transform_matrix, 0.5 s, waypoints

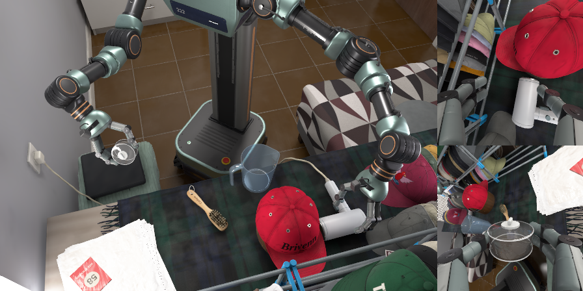R 661 81 978, 1 73 -68, 67 -51 -53, 60, tips 0 -38 145, 12 39 146, -12 39 147. L 484 719 912, 50 -10 -86, -56 -79 -24, 84, tips 0 55 146, 12 -47 146, -12 -46 146. Camera 997 629 1828, -48 -31 -82, -52 86 -2
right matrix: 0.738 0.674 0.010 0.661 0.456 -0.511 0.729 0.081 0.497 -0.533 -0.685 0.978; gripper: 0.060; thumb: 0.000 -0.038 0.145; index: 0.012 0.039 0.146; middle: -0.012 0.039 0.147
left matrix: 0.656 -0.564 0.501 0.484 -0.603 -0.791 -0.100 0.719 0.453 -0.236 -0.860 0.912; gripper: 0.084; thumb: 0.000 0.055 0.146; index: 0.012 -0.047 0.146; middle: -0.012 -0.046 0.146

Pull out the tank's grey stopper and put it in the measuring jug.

right matrix: 0.449 0.885 0.123 0.686 0.597 -0.400 0.695 0.078 0.665 -0.239 -0.708 0.973; gripper: 0.046; thumb: 0.000 0.004 0.130; index: 0.012 0.003 0.137; middle: -0.012 0.002 0.136
left matrix: 0.743 -0.450 0.496 0.531 -0.434 -0.887 -0.154 0.642 0.510 -0.101 -0.855 0.972; gripper: 0.052; thumb: 0.000 0.039 0.137; index: 0.012 -0.032 0.130; middle: -0.012 -0.030 0.131
